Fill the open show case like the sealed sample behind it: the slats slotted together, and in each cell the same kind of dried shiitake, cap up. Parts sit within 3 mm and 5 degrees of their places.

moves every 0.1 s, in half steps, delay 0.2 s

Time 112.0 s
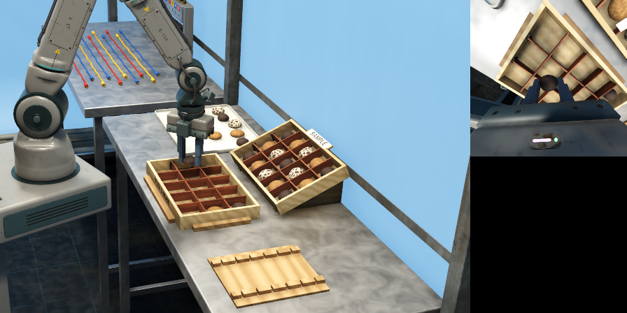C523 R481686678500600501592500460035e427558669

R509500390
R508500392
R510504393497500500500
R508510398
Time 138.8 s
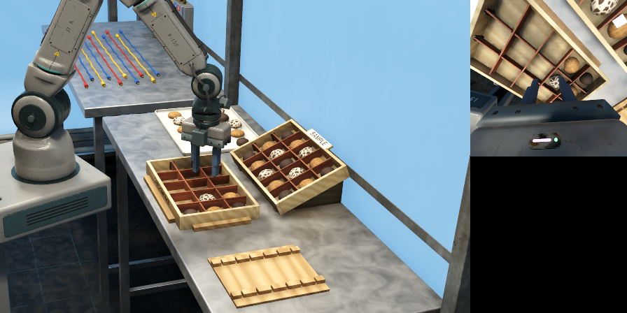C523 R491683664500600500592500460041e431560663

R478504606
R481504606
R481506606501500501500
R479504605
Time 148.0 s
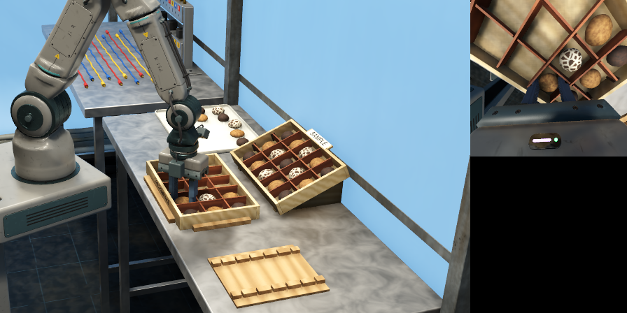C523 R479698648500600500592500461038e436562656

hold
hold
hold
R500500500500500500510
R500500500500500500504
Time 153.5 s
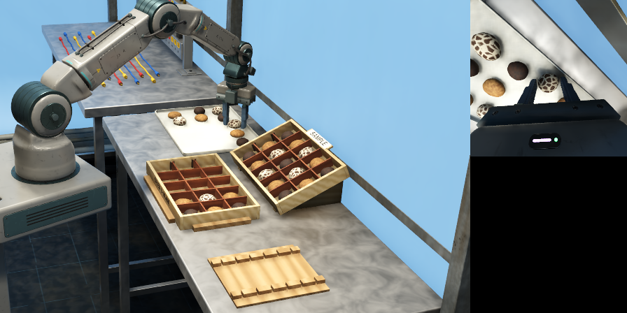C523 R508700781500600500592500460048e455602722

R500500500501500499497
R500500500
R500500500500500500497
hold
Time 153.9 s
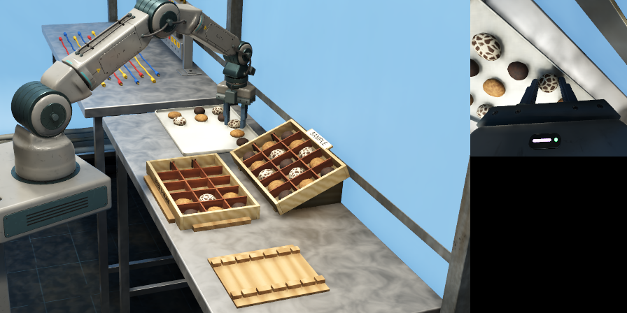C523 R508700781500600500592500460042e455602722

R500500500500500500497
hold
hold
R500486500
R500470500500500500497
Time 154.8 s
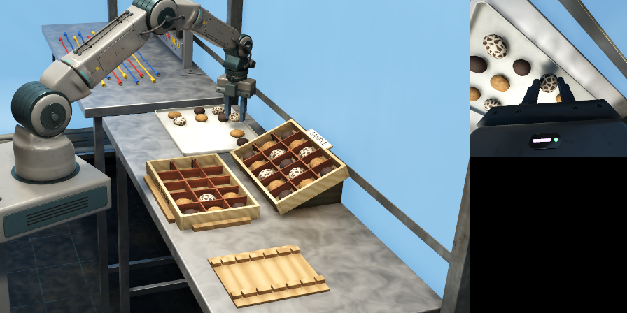C523 R508693781500600500592500460037e454599721

R496458421
R493482403499500501500
R493498394
R494498393
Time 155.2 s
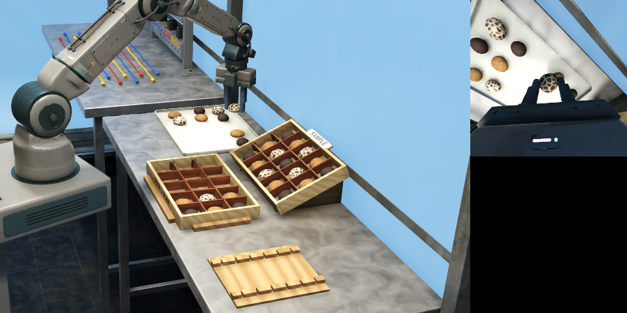C523 R507683769501600500592500460038e451588713

R494498393
R493498394
R493498394500498500500
R493498394
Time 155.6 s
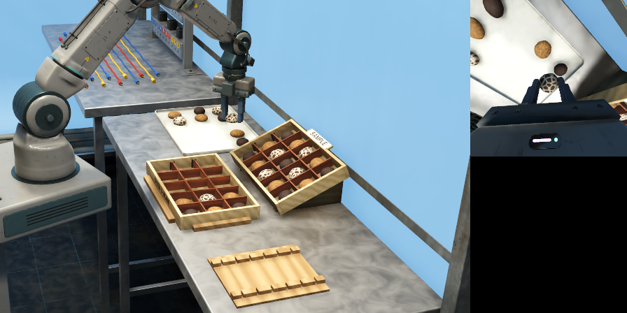C523 R506683746500600500592500460038e448578701

R494498393
R494498393
R494498393
R495498394
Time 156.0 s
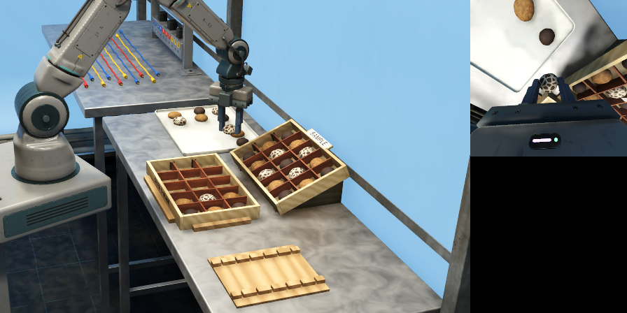C523 R505682724500600501592500461038e445570689

R494498393
R493498394
R493498394
R494502396
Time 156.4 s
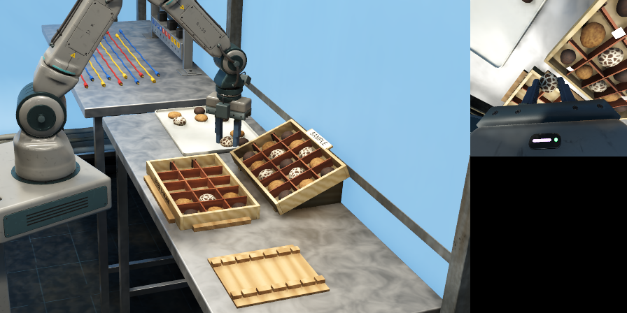C523 R503682701500600501592500461038e441566678

R494516398
R495530410
R495540434
R498540460497500500500
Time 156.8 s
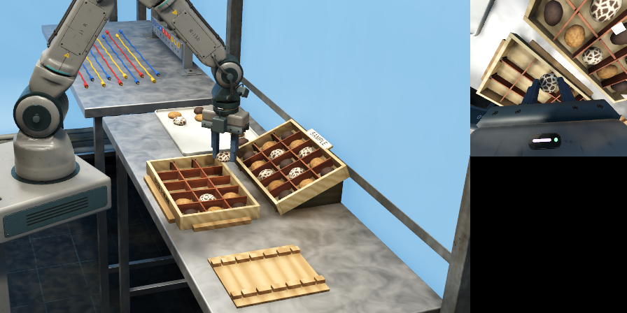C523 R502684680500600501592500461038e439564670

R499528483
hold
hold
hold
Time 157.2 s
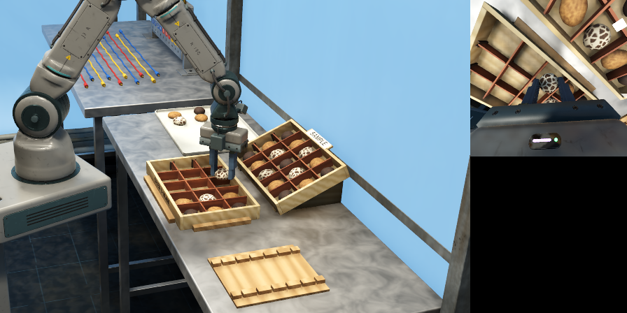C523 R502691672500600500592500461038e443566666

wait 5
R501502499
R503506497
R504510496
R503510497
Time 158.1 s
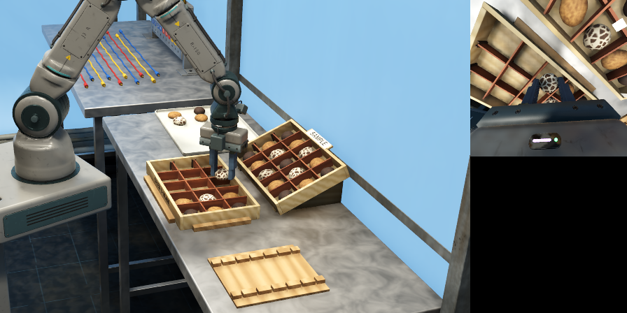C523 R502691672500600500592500461038e443566666

R501510499
R500510500
R500512500
R500512500
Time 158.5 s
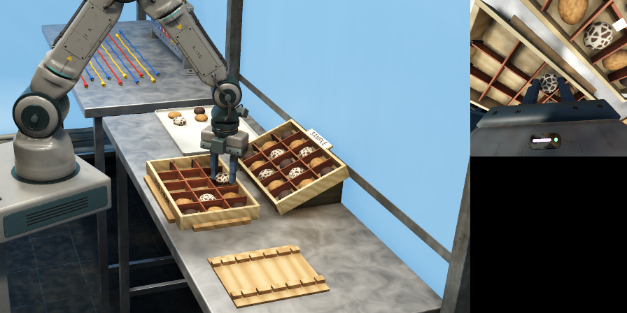C523 R502693672500600500592500461038e445567666

R497512500
R499512501
R499512501
R500510500
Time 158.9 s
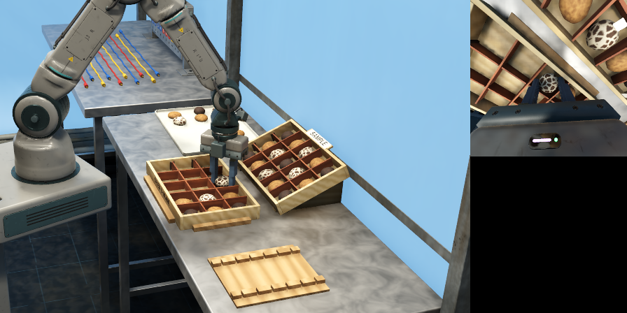C523 R502695672500600500592500461038e446568666

R499510499
R500512500
R500512500
hold
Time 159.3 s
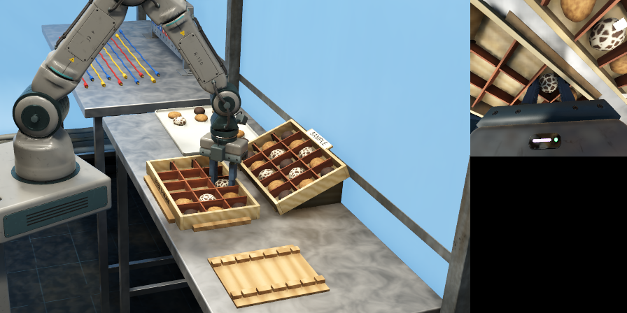C523 R502698672500600500592500461038e448569667

hold
hold
R500500500500498500510
R500500500500498500504
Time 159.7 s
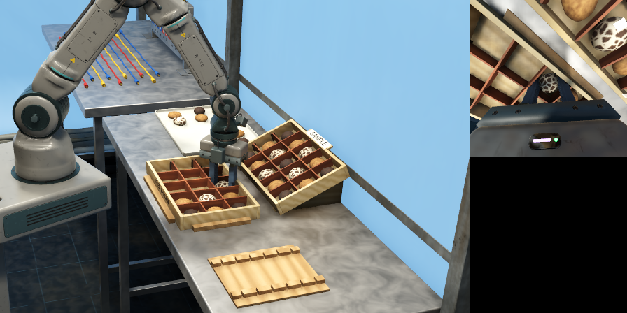C523 R502699672500600500592500461038e449570667

hold
hold
hold
hold
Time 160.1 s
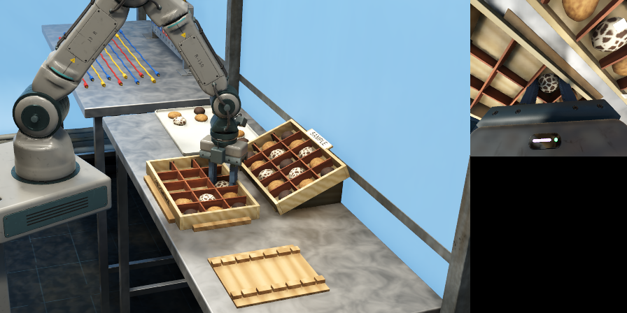C523 R502699672500600500592500461042e449570666

R499484501
R499464501
R500446500
R502438504
R505442531
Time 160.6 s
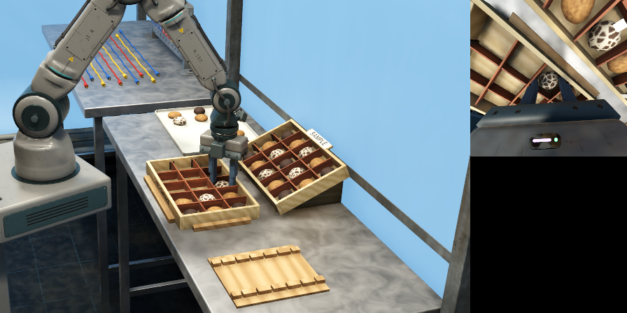C523 R502694672500600500592500461042e447568666

R509450565
R515468591
R519484602500502500500
R519492605
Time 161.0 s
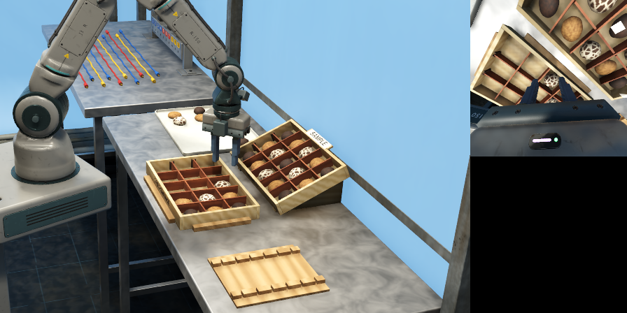C523 R503683681500600500592500461042e440564669

R519492608
R519490608
R519490608
R520490607e523524537
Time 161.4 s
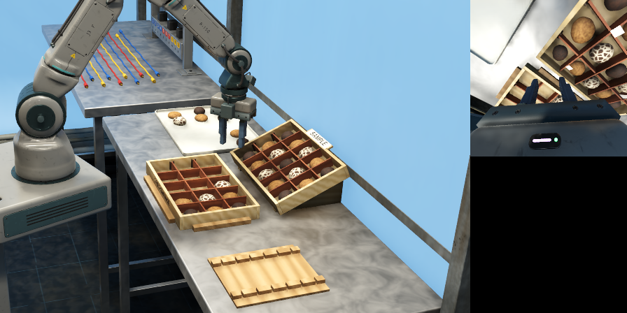C523 R507681703500600499592500461042e442566678

R517492607e525526538
R519492605503502500500e522530547
R517496604e523534553
R517522593
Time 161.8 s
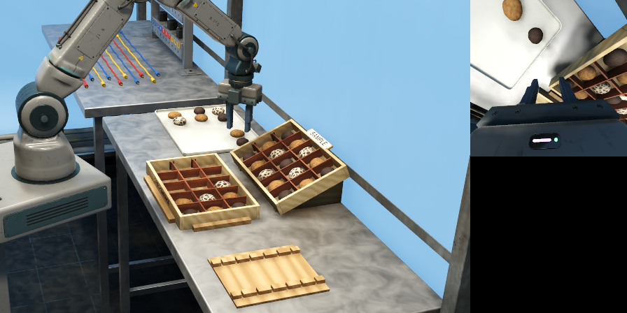C523 R511679726500600499592500461042e447571686

R513550576
R510560552
R506552529
R503530511
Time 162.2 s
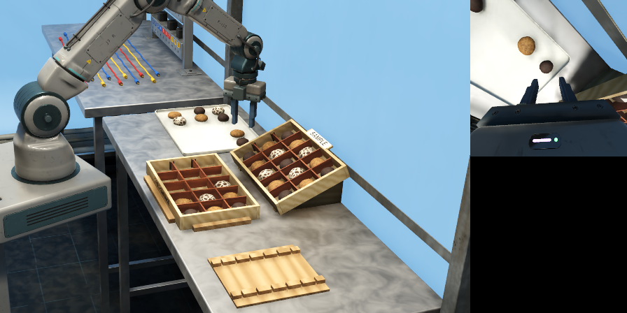C523 R514685744500600500592500460042e453580697

hold
R500500500500500500500
hold
hold
hold
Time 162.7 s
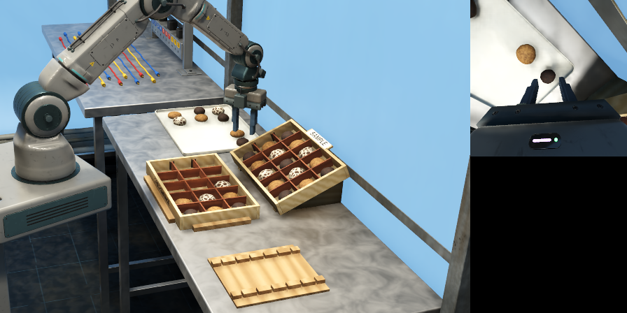C523 R515690746500600500592500460042e456584701

hold
R497514500
R496530499
R499540499
R500538500
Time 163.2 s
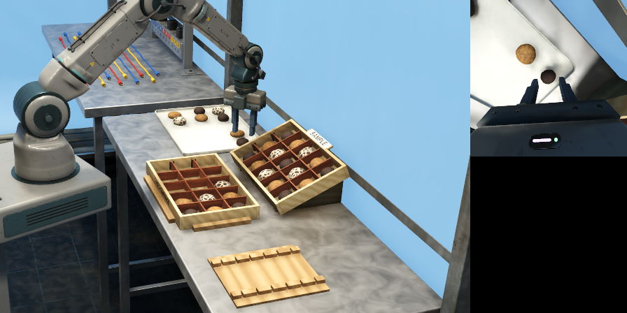C523 R514692746500600500592500460042e456585701

R500528500
R500516500
hold
R500502500
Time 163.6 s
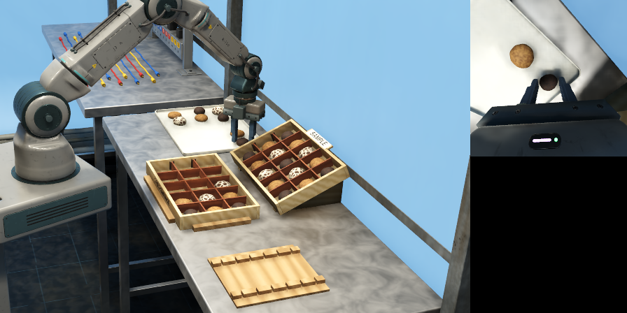C523 R514699746500600500592500460042e458588702

R500500500500500500497
hold
R500500500500500500497
hold
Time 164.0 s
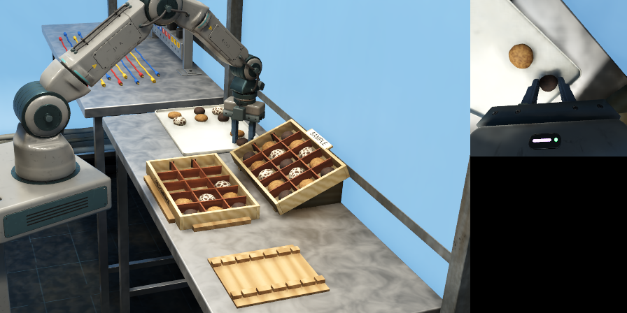C523 R514700746500600500592500460039e458588703

R500500500500500500497
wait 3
R500486500
R499470499
R499454499
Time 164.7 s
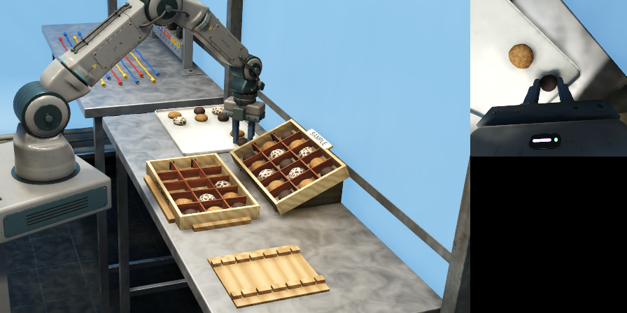C523 R514700746500600500592500460034e458588703

R498446496
R495432482
R486428458
R475452426
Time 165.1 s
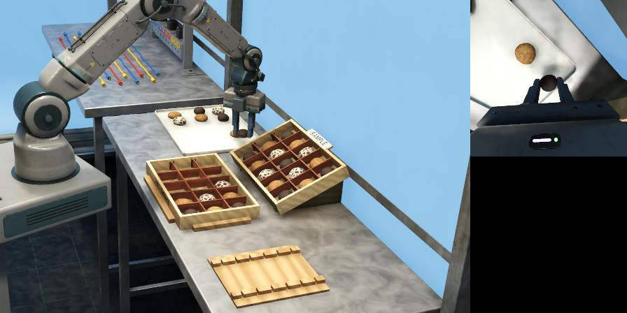C523 R514691746500600500592500460034e456584701

R469486403
R464506390
R463508389
R463508389
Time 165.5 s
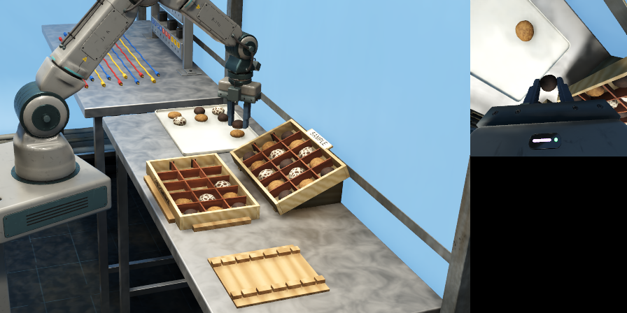C523 R510682732500600500592500460034e448574691

R464508390
R464510390
R463510392
R463508389
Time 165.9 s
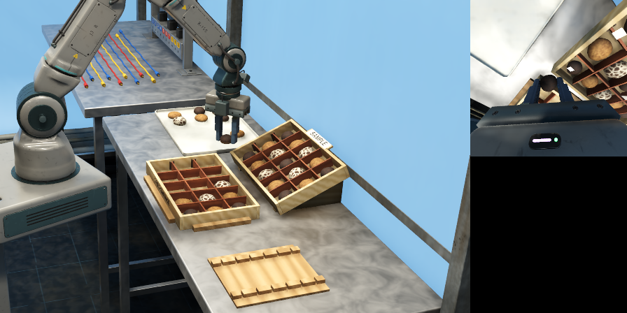C523 R502683709500600500592500460034e442567680

R463508389
R464512390
R466516394
R471522415
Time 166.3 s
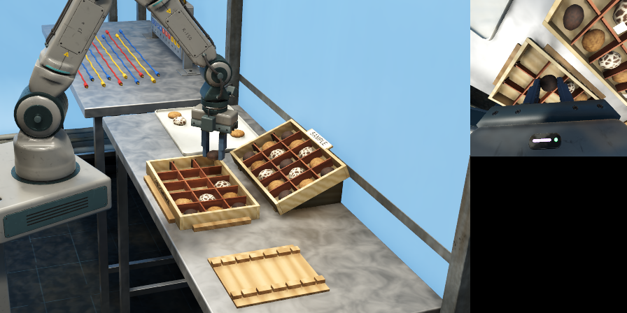C523 R494685686500600501592500460034e436562670

R481524440
R491518471
hold
hold
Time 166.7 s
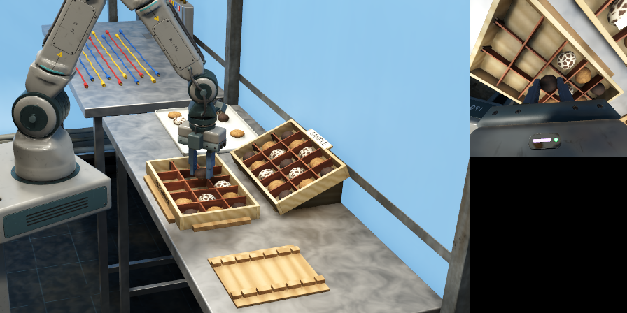C523 R488689668500600501592500460034e434561664

hold
R500500500
hold
hold
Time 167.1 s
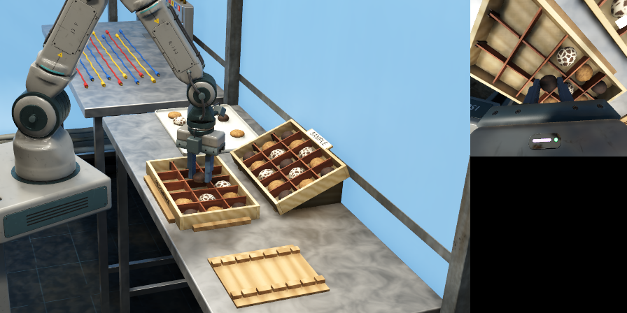C523 R488690667500600500592500460034e435561663

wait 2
R500504500
R499510501
R499520501
R499526501
R500528500
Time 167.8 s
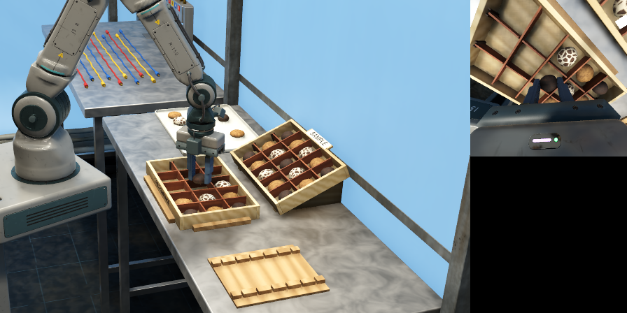C523 R487692667500600500592500460034e435562663

R500524500
R500520500
R500516500
R500510500
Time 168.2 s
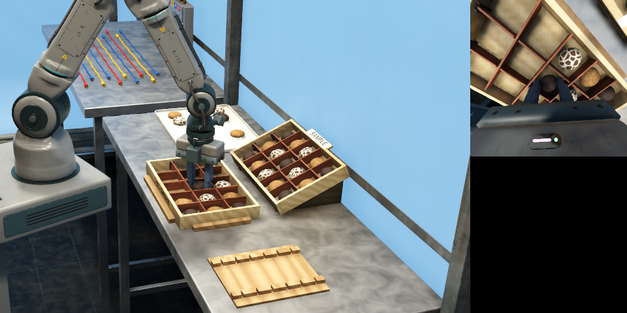C523 R487697667500600500592500460034e440564663

R500504500
R500502500
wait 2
R500502500500500500504
hold
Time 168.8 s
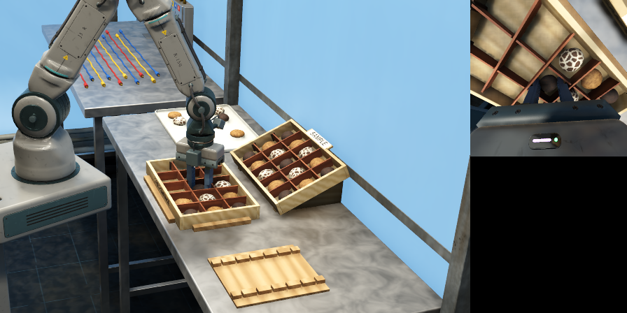C523 R487699667500600500592500460034e442565663

hold
hold
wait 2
R500482500
R500464500
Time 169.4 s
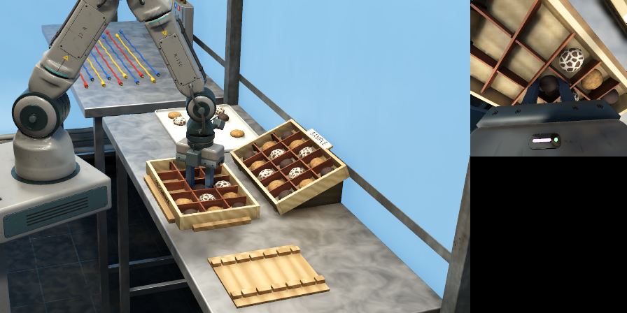C523 R487699667500600500592500460038e442565663

R500446500
R497440506
R495444533
R488456564
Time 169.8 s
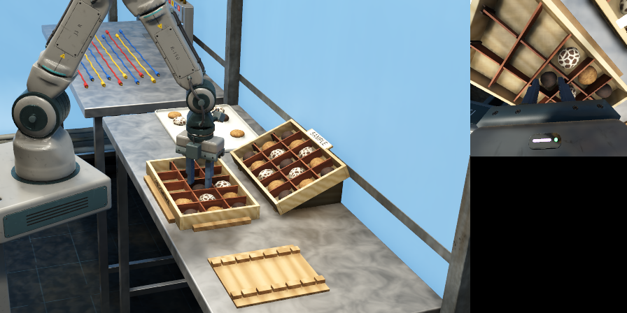C523 R487693667500600500592500460038e436562663

R484476590
R480494603500498500510
R481504606
R479506607
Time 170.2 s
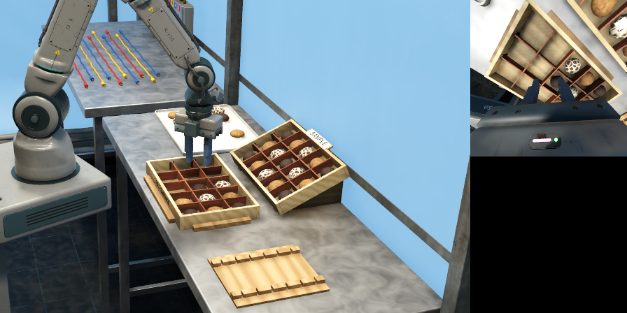C523 R485683678500600500592500460038e428558668

R481504609
R481504609
R479504607
R479504607
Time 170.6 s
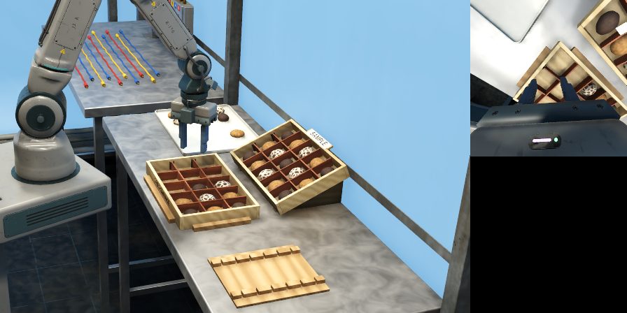C523 R481684701500600500592500461048e428559676

R478504606
R481504606
R481504606
R481504606
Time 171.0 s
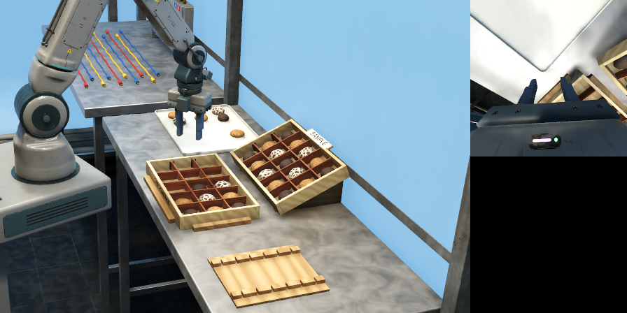C523 R476685723500600500592500461048e430562685

R479504607
R479504607
R479504607
R481504606
